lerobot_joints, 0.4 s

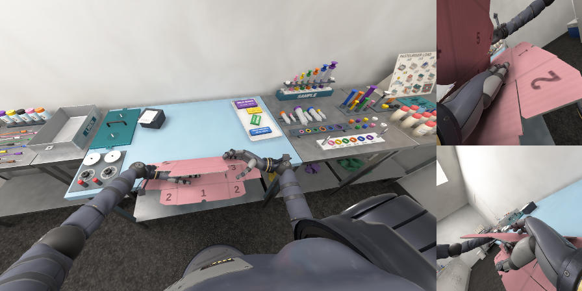R joints -6 13 18 94 109 -81 -12, 409 -187 981, -18 98 -6, 95 19 23, 88, tips 15 -3 124, 21 99 125, 4 101 125, -13 100 122, -28 104 102. L joints 43 21 -63 55 117 -65 -94, 490 27 811, -14 -39 -91, 12 91 -40, 30, tips 55 -104 74, 27 -144 97, 4 -153 102, -18 -145 97, -40 -123 85. Torso joints 785. Base. Head -19 50. Camera 121 -25 1493, 61 -21 -76, -33 -94 0
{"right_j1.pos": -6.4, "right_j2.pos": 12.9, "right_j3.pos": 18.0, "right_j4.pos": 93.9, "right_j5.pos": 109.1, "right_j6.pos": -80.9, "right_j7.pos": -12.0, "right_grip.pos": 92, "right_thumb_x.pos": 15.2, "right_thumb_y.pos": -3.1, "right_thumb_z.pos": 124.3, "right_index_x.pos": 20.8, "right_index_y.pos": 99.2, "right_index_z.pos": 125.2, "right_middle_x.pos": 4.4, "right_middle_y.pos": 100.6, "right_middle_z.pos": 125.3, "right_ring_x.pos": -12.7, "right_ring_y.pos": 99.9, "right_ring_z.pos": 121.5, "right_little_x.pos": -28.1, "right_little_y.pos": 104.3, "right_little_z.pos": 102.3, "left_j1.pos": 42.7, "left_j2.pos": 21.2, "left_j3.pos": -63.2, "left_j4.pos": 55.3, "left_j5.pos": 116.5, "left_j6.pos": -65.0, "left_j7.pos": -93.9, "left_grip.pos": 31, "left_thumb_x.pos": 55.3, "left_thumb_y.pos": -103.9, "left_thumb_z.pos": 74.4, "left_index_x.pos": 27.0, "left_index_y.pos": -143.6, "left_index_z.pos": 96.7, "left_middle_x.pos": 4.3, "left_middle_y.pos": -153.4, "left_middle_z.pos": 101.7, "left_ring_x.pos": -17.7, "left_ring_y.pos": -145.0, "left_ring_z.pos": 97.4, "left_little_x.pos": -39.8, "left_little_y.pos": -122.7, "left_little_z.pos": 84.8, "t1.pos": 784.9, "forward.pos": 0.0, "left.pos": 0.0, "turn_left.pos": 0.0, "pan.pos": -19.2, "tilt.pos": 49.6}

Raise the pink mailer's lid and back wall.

{"right_j1.pos": -1.2, "right_j2.pos": 12.4, "right_j3.pos": 16.9, "right_j4.pos": 91.1, "right_j5.pos": 108.5, "right_j6.pos": -65.1, "right_j7.pos": 4.2, "right_grip.pos": 70, "right_thumb_x.pos": 15.3, "right_thumb_y.pos": 8.0, "right_thumb_z.pos": 124.8, "right_index_x.pos": 20.8, "right_index_y.pos": 88.2, "right_index_z.pos": 125.6, "right_middle_x.pos": 4.4, "right_middle_y.pos": 88.8, "right_middle_z.pos": 125.3, "right_ring_x.pos": -12.6, "right_ring_y.pos": 93.3, "right_ring_z.pos": 121.4, "right_little_x.pos": -28.4, "right_little_y.pos": 104.7, "right_little_z.pos": 102.3, "left_j1.pos": 43.1, "left_j2.pos": 20.9, "left_j3.pos": -64.2, "left_j4.pos": 54.5, "left_j5.pos": 115.5, "left_j6.pos": -64.7, "left_j7.pos": -92.4, "left_grip.pos": 30, "left_thumb_x.pos": 55.0, "left_thumb_y.pos": -103.9, "left_thumb_z.pos": 74.7, "left_index_x.pos": 26.9, "left_index_y.pos": -143.0, "left_index_z.pos": 97.2, "left_middle_x.pos": 3.4, "left_middle_y.pos": -150.9, "left_middle_z.pos": 104.9, "left_ring_x.pos": -19.7, "left_ring_y.pos": -137.1, "left_ring_z.pos": 105.4, "left_little_x.pos": -39.7, "left_little_y.pos": -121.5, "left_little_z.pos": 86.0, "t1.pos": 784.7, "forward.pos": 0.0, "left.pos": 0.0, "turn_left.pos": 0.0, "pan.pos": -19.1, "tilt.pos": 49.6}
